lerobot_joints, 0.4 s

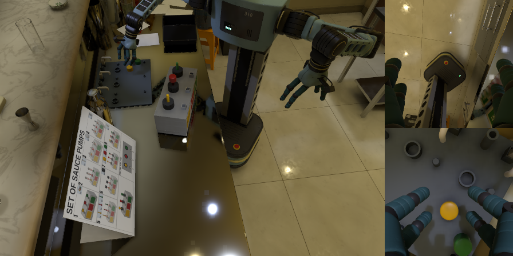R joints 109 120 -120 120 -118 60 -59, 357 -529 83, 40 -16 -90, -39 -92 -1, 46, tips 18 -31 131, 19 31 131, -19 31 131, -19 -31 131. L joints 125 72 -100 99 -75 112 -15, 422 379 338, 0 0 -100, 73 -69 0, 112, tips 19 66 131, 19 -66 131, -19 -66 131, -19 66 131. Torso joints 689. Base. Camera 1162 379 1000, -52 -31 -80, -51 86 0
{"right_j1.pos": 108.7, "right_j2.pos": 120.0, "right_j3.pos": -120.3, "right_j4.pos": 120.5, "right_j5.pos": -117.9, "right_j6.pos": 59.9, "right_j7.pos": -59.0, "right_grip.pos": 41, "right_thumb_x.pos": 18.2, "right_thumb_y.pos": -31.0, "right_thumb_z.pos": 131.2, "right_index_x.pos": 18.6, "right_index_y.pos": 30.8, "right_index_z.pos": 130.9, "right_middle_x.pos": -18.6, "right_middle_y.pos": 31.0, "right_middle_z.pos": 131.0, "right_ring_x.pos": -18.6, "right_ring_y.pos": -30.9, "right_ring_z.pos": 130.9, "left_j1.pos": 125.3, "left_j2.pos": 72.1, "left_j3.pos": -99.7, "left_j4.pos": 98.6, "left_j5.pos": -75.1, "left_j6.pos": 112.1, "left_j7.pos": -15.0, "left_grip.pos": 100, "left_thumb_x.pos": 18.6, "left_thumb_y.pos": 66.1, "left_thumb_z.pos": 131.0, "left_index_x.pos": 18.6, "left_index_y.pos": -66.1, "left_index_z.pos": 131.1, "left_middle_x.pos": -18.6, "left_middle_y.pos": -66.1, "left_middle_z.pos": 131.1, "left_ring_x.pos": -18.6, "left_ring_y.pos": 66.1, "left_ring_z.pos": 131.0, "t1.pos": 689.5, "forward.pos": 0.0, "left.pos": 0.0, "turn_left.pos": 0.0}

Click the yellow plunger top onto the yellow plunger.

{"right_j1.pos": 107.7, "right_j2.pos": 119.0, "right_j3.pos": -123.1, "right_j4.pos": 119.3, "right_j5.pos": -120.3, "right_j6.pos": 56.7, "right_j7.pos": -57.0, "right_grip.pos": 40, "right_thumb_x.pos": 18.2, "right_thumb_y.pos": -31.0, "right_thumb_z.pos": 131.2, "right_index_x.pos": 18.6, "right_index_y.pos": 30.8, "right_index_z.pos": 130.8, "right_middle_x.pos": -18.6, "right_middle_y.pos": 30.6, "right_middle_z.pos": 131.5, "right_ring_x.pos": -18.6, "right_ring_y.pos": -30.9, "right_ring_z.pos": 131.6, "left_j1.pos": 125.3, "left_j2.pos": 72.1, "left_j3.pos": -99.7, "left_j4.pos": 98.6, "left_j5.pos": -75.1, "left_j6.pos": 112.2, "left_j7.pos": -15.0, "left_grip.pos": 100, "left_thumb_x.pos": 18.6, "left_thumb_y.pos": 66.1, "left_thumb_z.pos": 131.0, "left_index_x.pos": 18.6, "left_index_y.pos": -66.1, "left_index_z.pos": 131.1, "left_middle_x.pos": -18.6, "left_middle_y.pos": -66.1, "left_middle_z.pos": 131.1, "left_ring_x.pos": -18.6, "left_ring_y.pos": 66.1, "left_ring_z.pos": 131.0, "t1.pos": 689.5, "forward.pos": 0.0, "left.pos": -0.2, "turn_left.pos": 0.0}
